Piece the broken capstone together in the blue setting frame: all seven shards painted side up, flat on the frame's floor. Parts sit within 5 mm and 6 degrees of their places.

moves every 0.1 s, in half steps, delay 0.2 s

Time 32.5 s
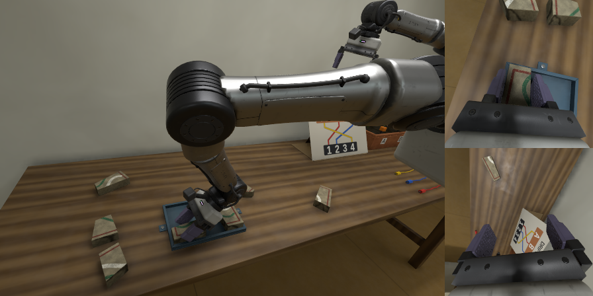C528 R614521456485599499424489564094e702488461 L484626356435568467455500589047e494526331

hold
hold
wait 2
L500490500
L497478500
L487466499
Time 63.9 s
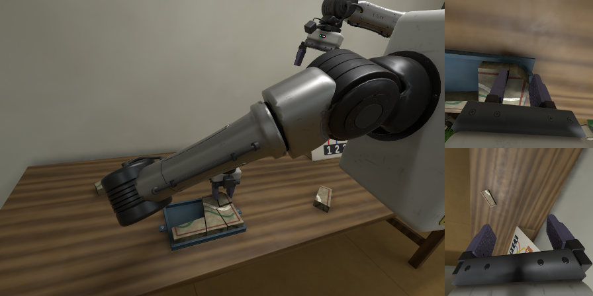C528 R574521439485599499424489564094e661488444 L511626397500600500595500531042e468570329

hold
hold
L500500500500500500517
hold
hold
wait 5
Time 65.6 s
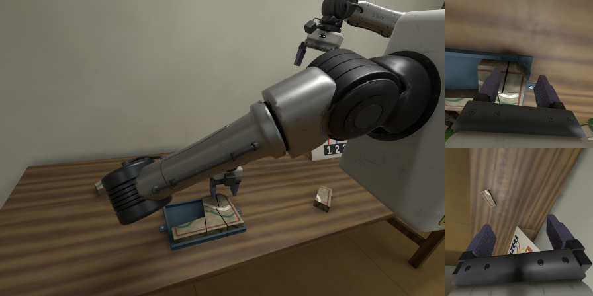C528 R573521439484599499424489564094e661488444 L516621398500600500596500527069e468570331

L608470522500524500500
L623480524500528500500e557546591
L625492524500530500500e552522609
L624498525500530500500e551504618
L623500524500530500500e557494621
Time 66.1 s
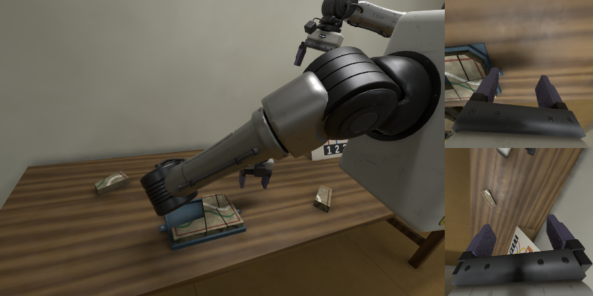C528 R574521439485599499424489564094e661488444 L544615403500600500600500505069e481581353

L625500524500530500500e567488622
L625500524499528499500e582494606
L624502522499528499500e594498590
L624506522500530497500e598492586
L625510524501530499500e603494574
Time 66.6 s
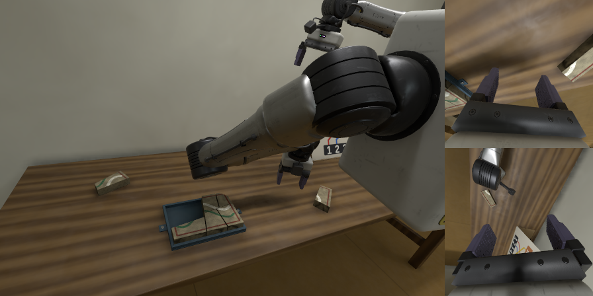C528 R574521439485599499424489564094e661488444 L578615410499600499597501477069e502579383

L620514524500528500500
L605516519499524499500
L584514515500520497500
L550510511501512499500
L523508505501506499500
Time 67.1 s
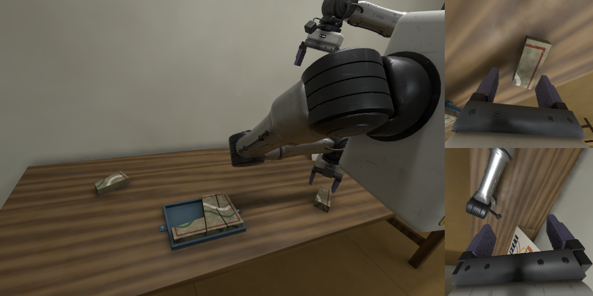C528 R574521439485599499424489564094e661488444 L608619415500600499589500454069e529578397

L507506501
hold
hold
hold
hold
L499506501
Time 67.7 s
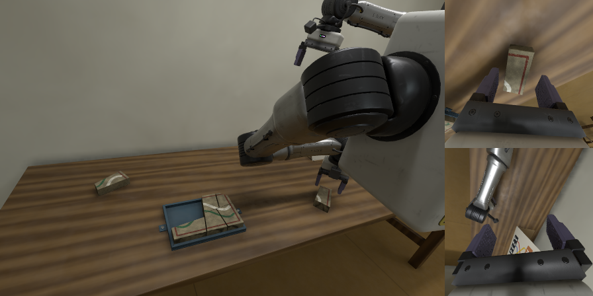C528 R574521439485599499424489564094e661488444 L611620416500600500587500452069e532578398

L499512501
L499520501
L497528503
L499530501
L499528501
L500522500
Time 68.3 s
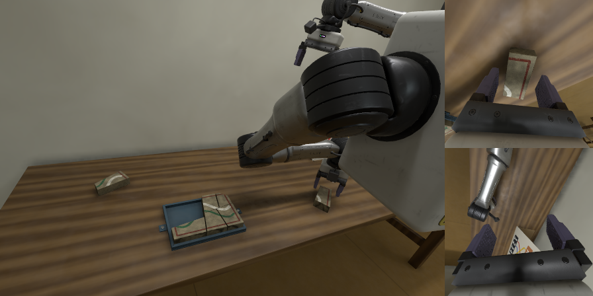C528 R574521439485599499424489564094e661488444 L611626416500600500588500452069e532580396

L500516500
L500508500
hold
hold
hold
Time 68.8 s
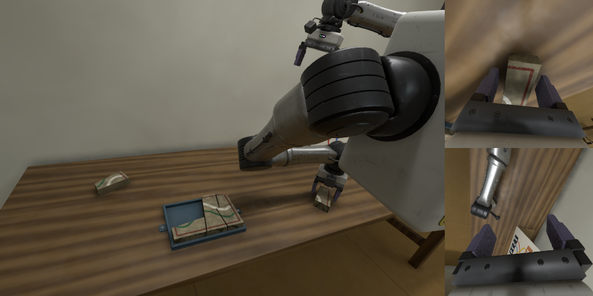C528 R574521439485599499424489564094e661488444 L611630416500600500588500452069e532581395

hold
L500500500500500500460
L500500500500500500460
L500500500500500500460
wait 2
L500500500500500500460
L500500500500500500460
L500500500500500500490
L499494499500500500490
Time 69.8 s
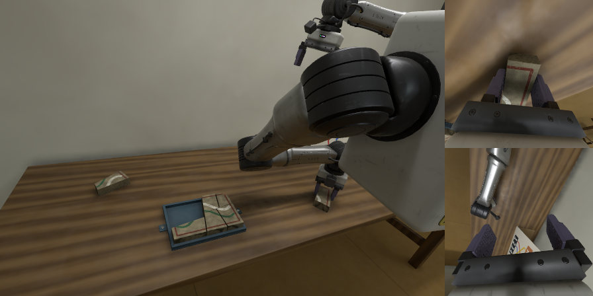C528 R574521439485599499424489564094e661488444 L611630416500600500588500452049e532581395

L496486499500498500490
L481472496500490500500
L460458490500480500500
L431450483500466500500
L407454476499452501500
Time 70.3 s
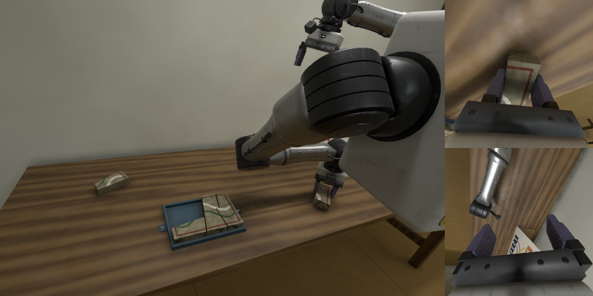C528 R574521439485599499424489564094e661488444 L606624415500600500591500459048e527580395

L390466471499442501500e400492461
L383480470499438501500e391484453
L380490470499438501500e393488436
L381498466499438501500e398492422
L383500467500438500500e403488413
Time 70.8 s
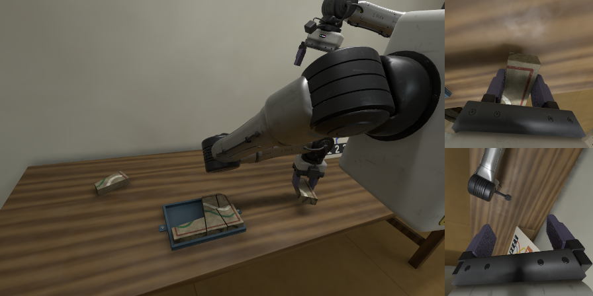C528 R574521439484599499424489564094e661488444 L574617407500600500599500517048e500578382

L381500469500438500500e406480407
L381498469499438501500e413470405
L381498469499438501500e417460404
L384498469500440500500e423450404
L381498469500440500500
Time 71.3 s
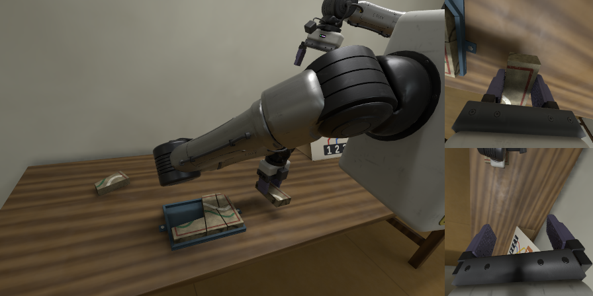C528 R574521439484599499424489564094e661488444 L541617398500600500572500570048e474572357

L381498469500440500500
L381498469499440501500
L384500469499440501500
L383500470500438500500
L383502470500438500500
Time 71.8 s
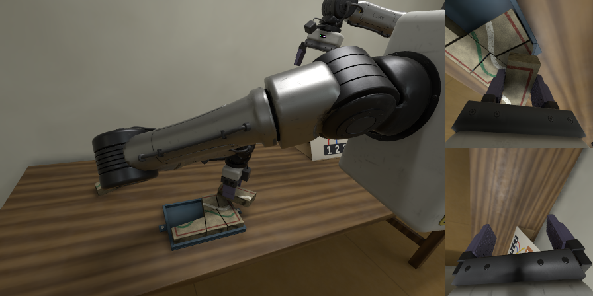C528 R574521439484599499424489564094e661488444 L509617389500600500521500598048e458553331

L381504469500440500500
L393506471500446500500
L409506475500454503500
L436506484500466503500
L464504491500480500500
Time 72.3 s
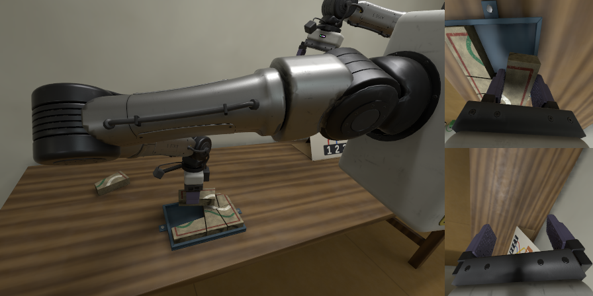C528 R573521439484599499424489564094e661488444 L482619382499600500474500596048e453533318

L486500498
L496498499500498500500
hold
hold
hold
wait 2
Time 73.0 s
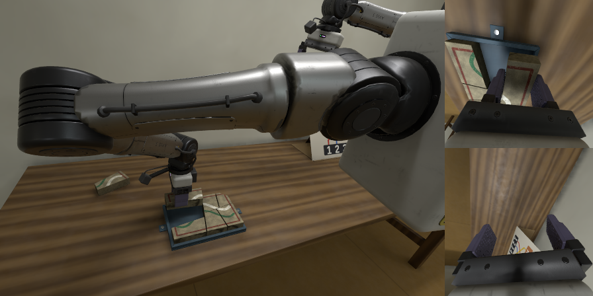C528 R574521439485599499424489564094e661488444 L477620381499600500465500594048e453530316

hold
L500498500501500499500
L500500500
L500502500
L499504501
L499506501
L500508500
L500508500
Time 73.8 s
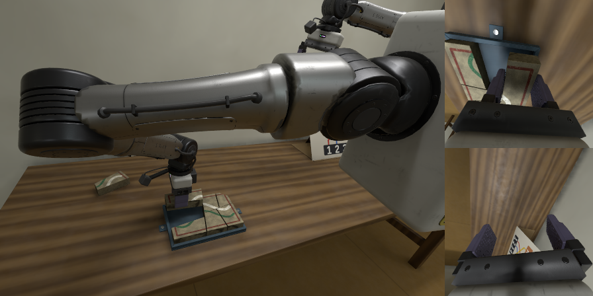C528 R574521439485599499424489564094e661488444 L477621381500600500465500594048e453531317

L501508501
L503508503
L504508501
L503508500
L500508500
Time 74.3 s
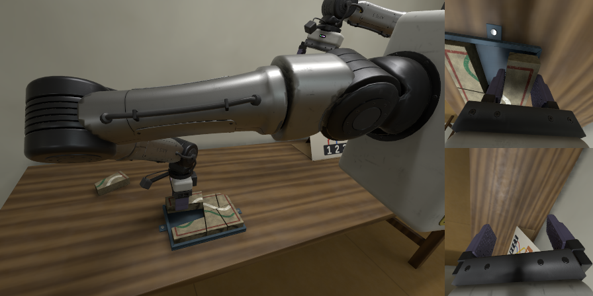C528 R574521439485599499424489564094e661488444 L478624381500600500465500594048e453534317

L499508501
L499508501
L499508501
L499508501
L500508503
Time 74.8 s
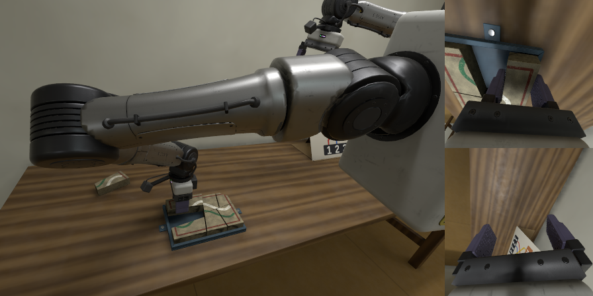C528 R574521439485599499424489564094e661488444 L478627382500600500465500594048e454536318

L499506501
hold
L499498501
hold
hold
hold
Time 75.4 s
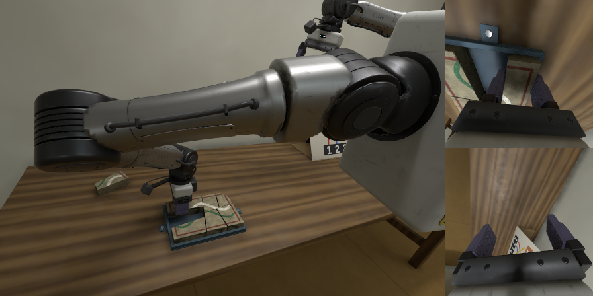C528 R574521439485599499424489564094e661488444 L478629382500600500465500594048e454537318

hold
hold
hold
hold
L499498501500500500517
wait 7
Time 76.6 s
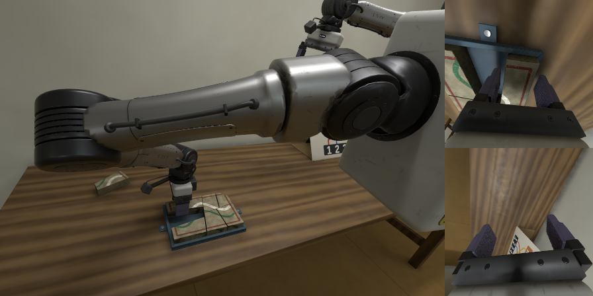C528 R574521439485599499424489564094e661488444 L477629382500600500465500594065e454537318

hold
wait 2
L500490500
L500478500500502500500
L492466503500508500500
L483458506500518500500
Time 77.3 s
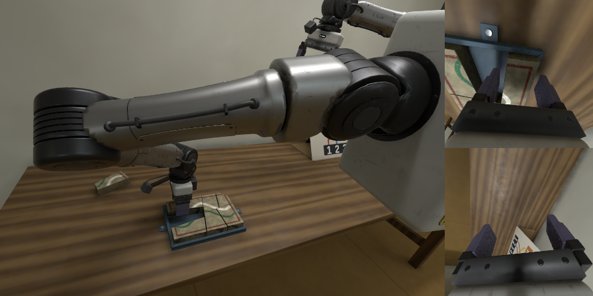C528 R574521439485599499424489564094e661488444 L478626382500600500465500594065e454536318

L465454511500540500500
L445458518499560499500
L430470522500574500500
L424486523500582500500
L422494523500586500500
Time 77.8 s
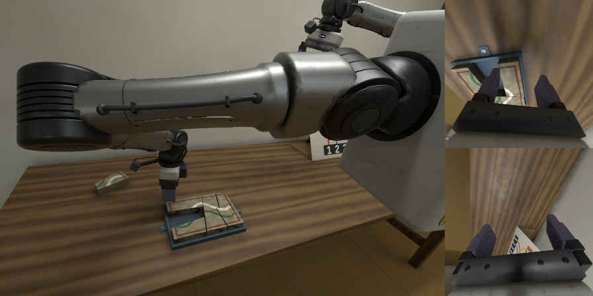C528 R573521439484599499424489564094e661488444 L466616386500600500508500600065e452528317

L423498524500586500500
L422500525500586500500
L420500524500588500500
L420500524501588501500
L422500523501586501500
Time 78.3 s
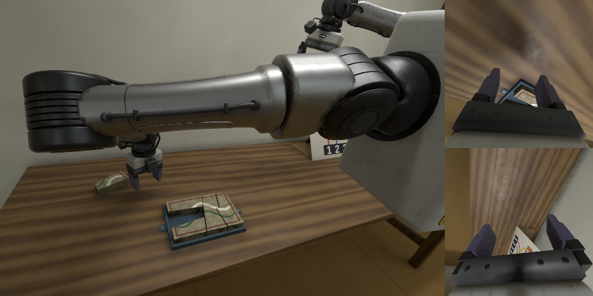C528 R574521439485599499424489564094e661488444 L444615393501600500579500562065e453532320

L423504524500586500500
L423508524499588501500
L422510525500586503500
L423514524501584501500
L434516521501574501500
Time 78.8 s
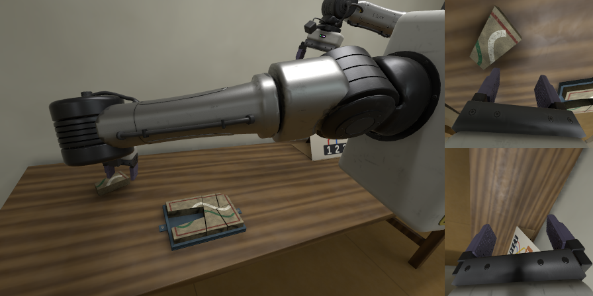C528 R574521439485599499424489564094e661488444 L420617400501600500597499477065e454542330

L450516516500558503500
L466514510499538501500
L482508505499520501500
L493504502
hold
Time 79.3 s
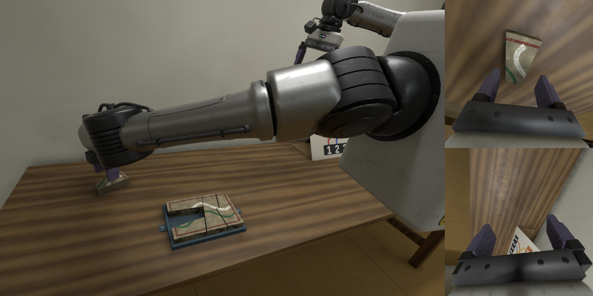C528 R574521439485599499424489564094e661488444 L410620403501600500581499441065e457548342

hold
hold
hold
L500506500500500500505
L499512501
L499518501
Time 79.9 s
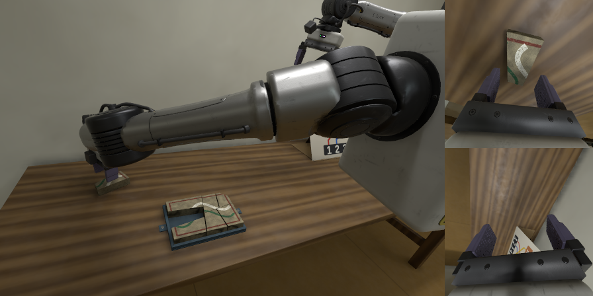C528 R574521439485599499424489564094e661488444 L410620403500600500581500441065e458548342

L499522501
L499524501
L500524500
L500520500
L499514499
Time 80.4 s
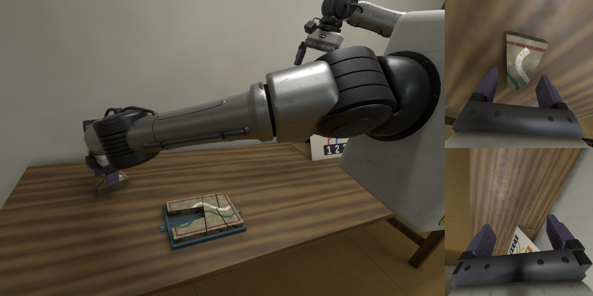C528 R574521439485599499424489564094e661488444 L410626403500600500581500441070e459551345

L500506500
L500502500
hold
hold
hold
L500500500500500500460
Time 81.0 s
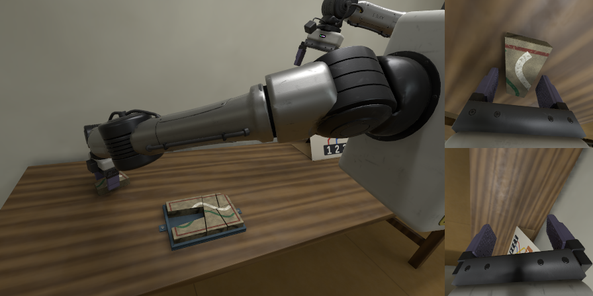C528 R574521439485599499424489564094e661488444 L410628403500600500581500441070e460553346

L500500500500500500460
L500500500500500500460
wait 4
L500500500500500500460
L500500500500500500460
L500500500500500500490
L500494500500500500490
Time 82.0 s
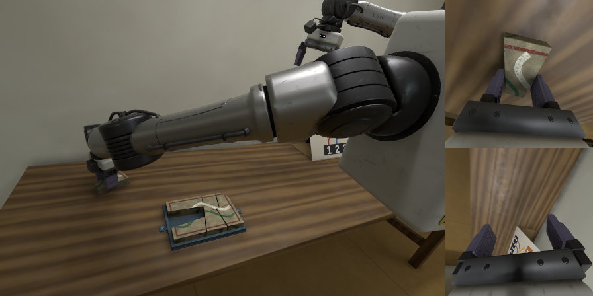C528 R574521439485599499424489564094e661488444 L410628403500600500581500441050e460553346

L503484500500498500490
L511470494501486501500
L527458489501472501500
L546452480501454499500
L566452474501434499500
L578462469501422499500
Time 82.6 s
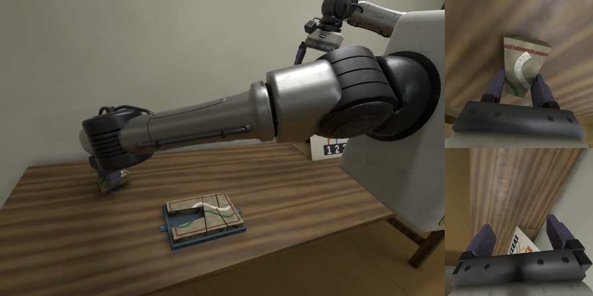C528 R574521439485599499424489564094e661488444 L416621401499600500591501459050e456546335

L585478467500418497500
L587490466500416497500
L587496466501416499500
L587498466501416499500
L587498466501416499500
